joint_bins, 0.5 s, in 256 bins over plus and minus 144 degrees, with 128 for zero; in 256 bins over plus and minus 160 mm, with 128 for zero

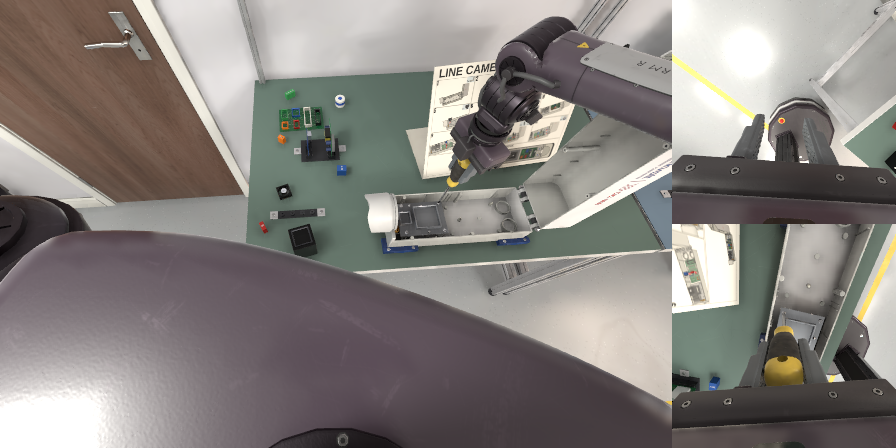R joints 93 19 -111 72 -71 9 11, 557 -111 1047, 0 0 -100, -74 -67 0, 31. L joints 68 137 -101 121 -59 1 -47, 108 539 1054, 0 0 -100, 87 -50 0, 44. Torso joints 911. Base. Head 20 66. Camera 109 23 1598, 38 14 -91, 34 -94 0

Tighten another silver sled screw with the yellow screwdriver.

128 128 128 127 128 128 182 0 128 128 128 128 129 128 128 101 129 128 128 128 128 128
